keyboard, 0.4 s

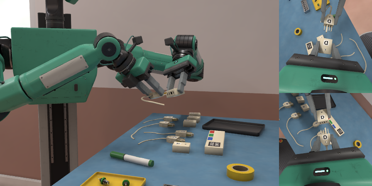R 49 116 895, 67 67 32, 66 -33 -68, 34. L 117 118 961, -25 75 -62, -66 34 67, 40. Camera 288, 0 13 99, 100 0 0

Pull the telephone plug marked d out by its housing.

R> a6 f12 s8 i3 e5 j1 x10 L> d63 f10 w41 i1 q9 j3 x10
